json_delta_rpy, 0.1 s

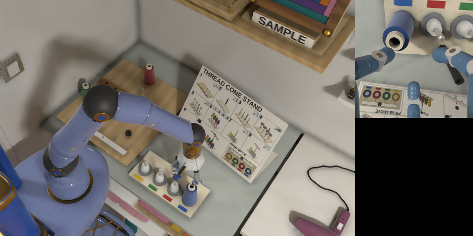R 339 -318 168, 1 0 -100, 45 89 0, 55, tips 0 -36 147, 30 17 146, -31 18 147. Base. Camera -275 -647 1439, 50 32 -80, 59 -81 4

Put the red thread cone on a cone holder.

{"arm": {"position": {"x": 13.7, "y": 18.6, "z": 1.9}}}
